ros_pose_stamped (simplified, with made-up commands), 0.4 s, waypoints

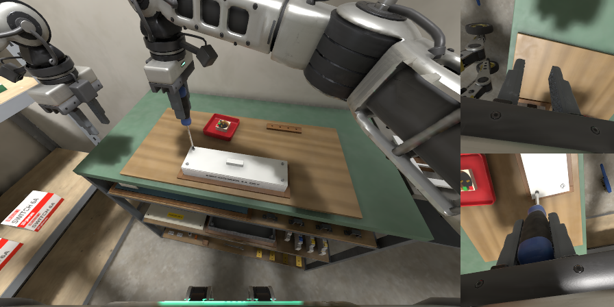R 458 114 206, 0 0 -100, -98 20 0, 29. L 444 335 169, 0 0 -100, 98 -20 0, 32. Base. Head 0 50. Camera 116 0 450, 64 0 -77, 0 -100 0
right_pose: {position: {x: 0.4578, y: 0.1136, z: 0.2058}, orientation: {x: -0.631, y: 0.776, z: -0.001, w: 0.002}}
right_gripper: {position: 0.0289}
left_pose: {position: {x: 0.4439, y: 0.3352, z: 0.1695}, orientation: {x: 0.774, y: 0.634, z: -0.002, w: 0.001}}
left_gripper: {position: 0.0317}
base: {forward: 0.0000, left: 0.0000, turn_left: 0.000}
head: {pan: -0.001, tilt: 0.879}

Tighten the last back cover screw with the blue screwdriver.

right_pose: {position: {x: 0.4586, y: 0.1142, z: 0.2027}, orientation: {x: -0.225, y: 0.974, z: 0.000, w: -0.002}}
right_gripper: {position: 0.0000}
left_pose: {position: {x: 0.4444, y: 0.3353, z: 0.1693}, orientation: {x: 0.774, y: 0.634, z: -0.002, w: 0.001}}
head: {pan: 0.000, tilt: 0.878}
